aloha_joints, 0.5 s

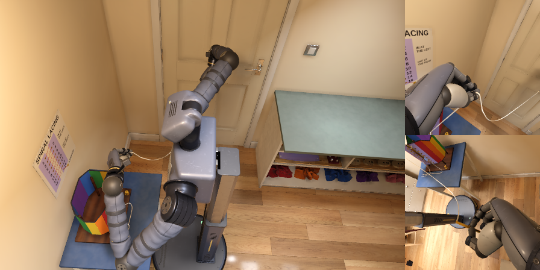R joints 58 131 -111 70 149 -95 -52, -44 -599 421, -39 75 -53, 81 1 -58, 0, tips 18 37 107, 19 52 109, 6 45 66, -10 41 59, -22 40 53. L joints 34 23 -34 139 70 -71 53, 305 -62 524, -44 -68 -59, -75 64 -18, 0, tips 14 -44 124, 21 -51 126, 4 -48 125, -13 -48 122, -28 -49 110. Torso joints 923. Base. Camera 46 649 1600, -4 -61 -79, -100 -3 7
[0.592, 0.397, -0.594, 2.423, 1.223, -1.236, 0.923, 0.00, 0.014, -0.044, 0.124, 0.021, -0.051, 0.126, 0.004, -0.048, 0.125, -0.013, -0.048, 0.122, -0.028, -0.049, 0.110, 1.019, 2.288, -1.935, 1.216, 2.593, -1.653, -0.905, 0.00, 0.018, 0.037, 0.107, 0.019, 0.052, 0.109, 0.006, 0.045, 0.066, -0.010, 0.041, 0.059, -0.022, 0.040, 0.053, 0.923, 0.000, 0.000, 0.000]

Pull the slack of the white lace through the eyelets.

[0.771, 0.404, -0.255, 2.333, 1.745, -1.272, 1.035, 0.01, 0.016, -0.055, 0.120, 0.020, -0.043, 0.123, 0.004, -0.046, 0.124, -0.013, -0.047, 0.121, -0.028, -0.049, 0.110, 0.956, 2.293, -1.728, 1.734, 2.515, -1.295, -0.676, 0.00, 0.018, 0.042, 0.104, 0.020, 0.047, 0.105, 0.006, 0.045, 0.065, -0.010, 0.042, 0.058, -0.021, 0.041, 0.052, 0.924, 0.000, 0.000, 0.000]
